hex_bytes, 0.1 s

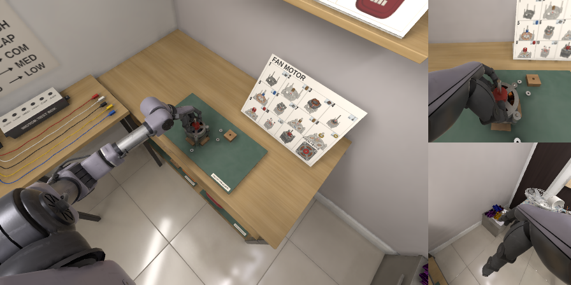R 430 587 -134, 12 94 32, 94 0 -35, 96, tips 15 -12 123, 26 105 124, 5 106 125, -16 106 122, -40 102 103. L -77 736 453, 42 87 -27, -38 -10 -92, 15, tips 15 -25 109, 23 -65 110, 5 -45 63, -12 -43 56, -28 -40 51. Base. Head 43 63. Camera 833, 0 89 45, 100 0 0

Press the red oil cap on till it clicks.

800800800800800800000800800800800800800800800800800800800800800800800800800800800800FFF8008008008008008008008008008008008007FE80E80D800800800800800
